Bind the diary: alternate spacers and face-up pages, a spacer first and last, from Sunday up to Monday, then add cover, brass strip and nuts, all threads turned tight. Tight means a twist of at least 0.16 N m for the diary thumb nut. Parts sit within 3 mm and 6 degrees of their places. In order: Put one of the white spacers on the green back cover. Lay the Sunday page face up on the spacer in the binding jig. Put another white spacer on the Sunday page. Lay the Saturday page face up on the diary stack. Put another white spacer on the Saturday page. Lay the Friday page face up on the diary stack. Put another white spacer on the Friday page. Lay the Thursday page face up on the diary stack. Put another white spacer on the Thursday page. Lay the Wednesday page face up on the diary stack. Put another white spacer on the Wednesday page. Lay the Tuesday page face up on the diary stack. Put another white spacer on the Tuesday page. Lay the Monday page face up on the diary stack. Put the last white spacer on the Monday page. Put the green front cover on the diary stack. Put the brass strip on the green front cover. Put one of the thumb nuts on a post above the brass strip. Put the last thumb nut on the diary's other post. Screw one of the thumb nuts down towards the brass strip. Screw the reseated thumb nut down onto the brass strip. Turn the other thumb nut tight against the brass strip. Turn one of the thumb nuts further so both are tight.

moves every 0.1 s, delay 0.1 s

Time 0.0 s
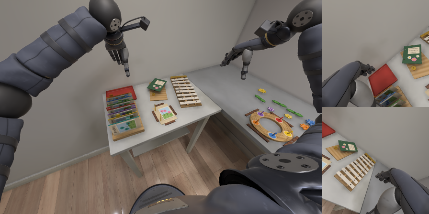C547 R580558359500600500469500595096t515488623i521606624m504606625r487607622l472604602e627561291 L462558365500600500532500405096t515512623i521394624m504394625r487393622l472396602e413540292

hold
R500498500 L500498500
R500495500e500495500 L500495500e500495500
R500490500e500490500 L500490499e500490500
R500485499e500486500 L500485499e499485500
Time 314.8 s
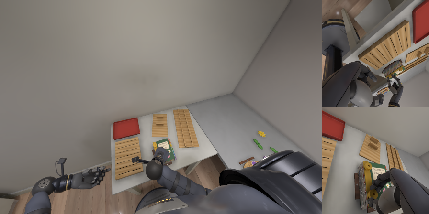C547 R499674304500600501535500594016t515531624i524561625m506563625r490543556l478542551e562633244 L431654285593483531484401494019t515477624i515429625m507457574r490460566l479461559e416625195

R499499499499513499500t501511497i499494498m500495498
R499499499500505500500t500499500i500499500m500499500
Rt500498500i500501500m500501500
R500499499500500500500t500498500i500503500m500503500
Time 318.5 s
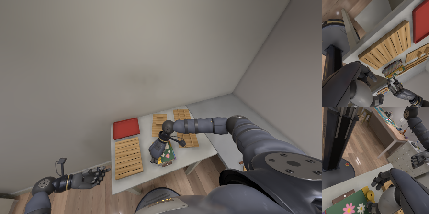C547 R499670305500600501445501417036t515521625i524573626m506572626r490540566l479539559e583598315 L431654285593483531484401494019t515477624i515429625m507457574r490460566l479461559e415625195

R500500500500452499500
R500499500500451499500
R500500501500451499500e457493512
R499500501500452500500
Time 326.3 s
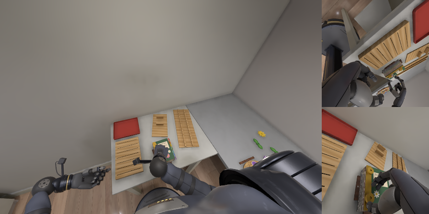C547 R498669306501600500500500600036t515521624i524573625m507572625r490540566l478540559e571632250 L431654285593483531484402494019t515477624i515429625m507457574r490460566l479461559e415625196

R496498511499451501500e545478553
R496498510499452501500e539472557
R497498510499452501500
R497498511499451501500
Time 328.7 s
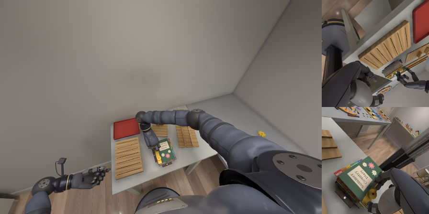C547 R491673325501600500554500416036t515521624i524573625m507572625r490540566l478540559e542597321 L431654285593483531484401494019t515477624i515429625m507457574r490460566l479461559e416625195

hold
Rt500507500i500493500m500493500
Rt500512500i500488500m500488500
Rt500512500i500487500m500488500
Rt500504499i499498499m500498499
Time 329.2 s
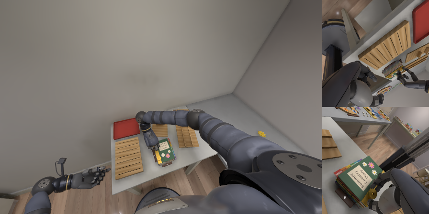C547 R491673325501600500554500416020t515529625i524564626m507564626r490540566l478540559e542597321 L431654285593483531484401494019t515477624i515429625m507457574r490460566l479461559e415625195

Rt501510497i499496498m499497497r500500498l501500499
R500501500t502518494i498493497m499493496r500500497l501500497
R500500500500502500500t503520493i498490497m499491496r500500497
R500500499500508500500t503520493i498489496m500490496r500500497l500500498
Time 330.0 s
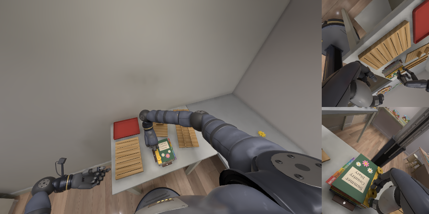C547 R491673325501600500527500404018t515531624i524564625m506563625r490540560l479540554e546599321 L431654285593483531484402494019t515477624i515429625m507457574r490460566l479461559e416625195

R501500499500537500500t502518494i499490497m499492497l500501498
R501500499500538501500t502520493i498489497m499491497r500501498l500501498
R501500499501538501500
R501500499501537500500t503521493m500492497l500501499
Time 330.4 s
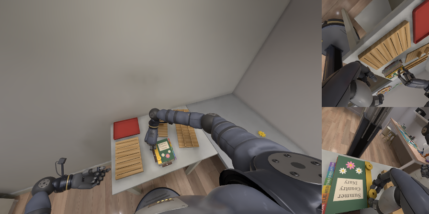C547 R491674325501600500472500404017t514530624i524563625m506562625r491541557l479541552e559601319 L431654285593483531484401494019t515477624i515429625m507457574r490460566l479461559e416625195

R501500499500537500500r499501499
R500500498500538501500e535503488
R500500498500538501500
R501500498500537500500r500501499
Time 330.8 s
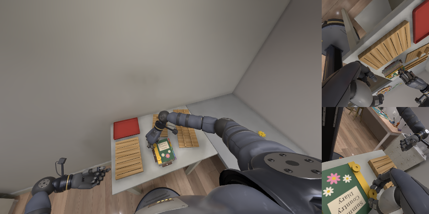C547 R491673325501600500425500434017t514530624i523563626m506562625r490542556l478542551e574604314 L431654285593483531484402494019t515477624i515429625m507457574r490460566l479461559e416625195

R500500498501537500500
R500500498501537500500
R500500498501537500500
R500500497500537500500
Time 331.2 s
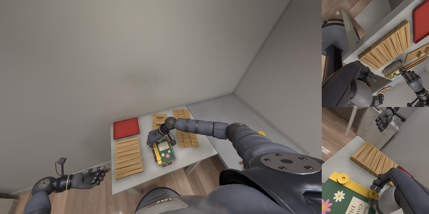C547 R492673325501600500402501483017t514530624i523563626m506562625r490543556l478542551e586605308 L431654285593483531484401494019t515477624i515429625m507457574r490460566l479461559e415625195

R499500497500538500500
R499500497501538500500
R499500497501537500500
R498500497501537500500
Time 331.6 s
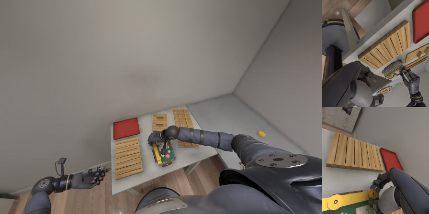C547 R492673325500600499407501537017t514530624i523563626m506562625r490543556l478542551e590611297 L431654285593483531484401494019t515477624i515429625m507457574r490460566l479461559e415625195

R498500498501538500500
R499500498501539499500
R499500498501538499500
R498500499501538499500
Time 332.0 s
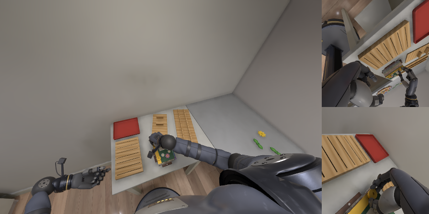C547 R491673325500600500441500581017t514531624i523563626m506562625r490543556l478542551e584623281 L431654285593483531484401494019t515477624i515429625m507457574r490460566l479461559e415625195

R498500499500538499500
R498500499500538499500
R498500499500537499500e460511482
R498500499501536499500e464506495
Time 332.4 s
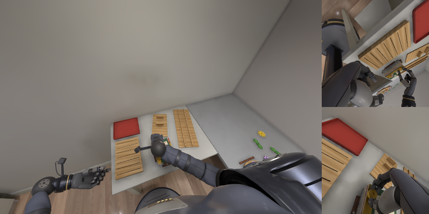C547 R491674325500600500493500600017t514531624i523563626m506562625r490543556l478542551e569632268 L431654285593483531484401494019t515477624i515429625m507457574r490460566l479461559e415625195

R498500499501533499500
R498499500500525499500
R498499500500516499500t502512497i499493498m500495498
R498499500500507499500t500502500i500499500m500499500
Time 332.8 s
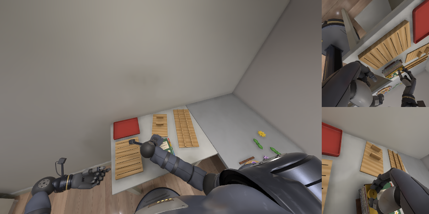C547 R491673325500600500535500594017t514531624i523563626m506562625r490543556l478542551e556634264 L431654285593483531484401494019t515477624i515429625m507457574r490460566l479461559e415625195

Rt500499500i500501500m500501500
R499500500t500498500i500503500m500502500
R499500499500500500500t500497500i500504500m500503500
Rt501494500i500506500m500506500r500499501l500499501
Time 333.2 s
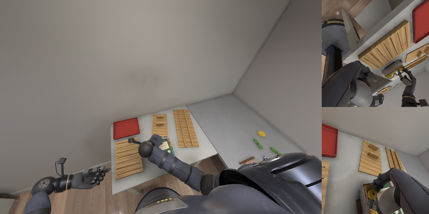C547 R491673325501600500538500592022t513528624i523566626m506565626r490543556l478542551e553634264 L431654285593483531484401494019t515477624i515429625m507457574r490460566l479461559e415625195

Rt501494500i500506500m500508500r500497503l500500503
Rr500498506l500499504
Rm501503500l501497504
Rm501500500r500500503l501498504
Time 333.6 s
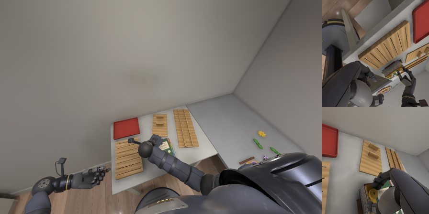C547 R491673324500600500538500592036t514522624i523572626m506573626r490540561l478541555e553634264 L431654285593483531484402494019t515477624i515429625m507457574r490460566l479461559e416625195

Rr500500502l501499504
Rr500500502l500500502
Rt501500500r500500502l500500502
Rr500500502
Rr500500502
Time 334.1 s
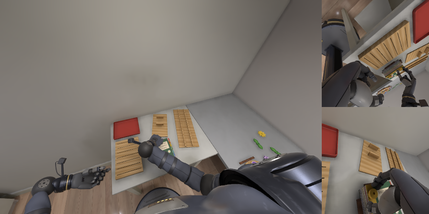C547 R491673324500600500538500592036t515522624i523572626m507573626r490540564l479539559e553634264 L431654285593483531484402494019t515477624i515429625m507457574r490460566l479461559e416625195

R501498500500497500500
R501495500500490500500e513498507
R500492500500481500500e523497511
R500491501500469500500e534495515
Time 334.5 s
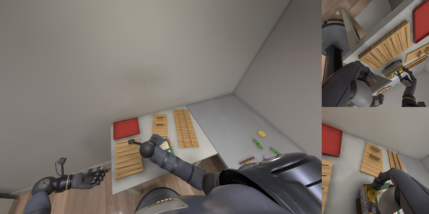C547 R491672325501600501529499596036t515522624i523572626m507573626r490540566l479539560e556634265 L431654285593483531484402494019t515477624i515429625m507457574r490460566l479461559e416625195

R501493501499460500500e544491520
R501497500499456500500e548485525
R500499500499454501500
R500500500499453501500
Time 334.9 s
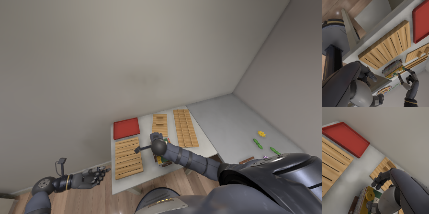C547 R491670325501600500471500596036t515522624i523572626m507573626r490540566l479539560e572630273 L431654285593483531484401494019t515477624i515429625m507457574r490460566l479461559e415625195

R500500500500453501500
R500500500500453501500
R500500500499453500500
R500499501499453500500
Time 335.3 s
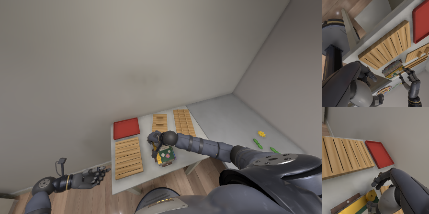C547 R491670324501600501416501555036t515522624i523572626m507573626r490540566l479539560e587619288 L431654285593483531484401494019t515477624i515429625m507457574r490460566l479461559e415625195

R500499502499454501500
R501500502499455501500e494466542
R501500502499455500500
R500499502499454500500
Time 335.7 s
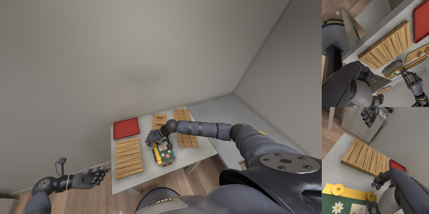C547 R491670325501600501400501490036t515522624i523572626m507573626r490540566l479539560e589604307 L431654285593483531484401494019t515477624i515429625m507457574r490460566l479461559e415625195

R499499500499454501500
R499499500499453501500
R499499500499453500500
R499499500500453500500
